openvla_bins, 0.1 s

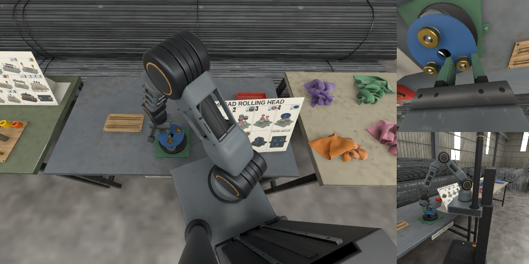R -171 -13 778, 0 46 89, -100 -5 3, 34. Base. Head -20 63. Camera 800, 0 -46 -89

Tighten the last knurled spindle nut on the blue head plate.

128 128 128 128 109 91 93 128 128 128 128 128
